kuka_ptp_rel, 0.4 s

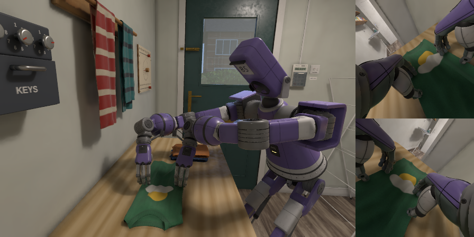R joints 106 26 -63 54 96 -71 -47, 658 -109 38, -4 4 -100, 39 92 2, 46, tips 15 16 124, 21 77 125, 4 78 126, -12 78 122. L joints 123 1 -100 86 61 -105 137, 544 -44 39, 9 -5 -99, -61 -79 -2, 46, tips 15 -17 124, 21 -77 126, 4 -78 126, -13 -78 122. Torso joints 338. Base. Camera 863 583 449, -43 -88 -21, -90 43 2

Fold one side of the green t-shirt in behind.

R: PTP_REL {A1 -0.63, A2 -0.14, A3 0.06, A4 -0.26, A5 -0.18, A6 0.46, A7 -0.46}
R: GRIP(46.5)
L: PTP_REL {A1 -0.62, A2 -0.08, A3 -0.33, A4 -0.18, A5 -0.52, A6 0.34, A7 0.20}
L: GRIP(46.0)
